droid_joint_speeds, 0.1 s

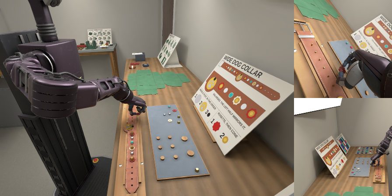R joints 92 32 -111 125 43 -53 67, 417 19 924, 1 0 -100, 72 70 1, 9, tips 14 24 91, 15 53 92, 6 36 57, -8 35 51, -18 34 46. Torso joints 674. Camera 642 -545 1339, -26 84 -48, 96 28 -4

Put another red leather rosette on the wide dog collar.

[-0.12, 0.22, -0.07, 0.22, -0.25, -0.04, 0.04, 1.00, 0.000, 0.000, 0.000, 0.000, 0.000, 0.000, 0.000, 0.000, 0.000, 0.000, 0.000, 0.000, 0.000, 0.000, 0.000, 0.002]
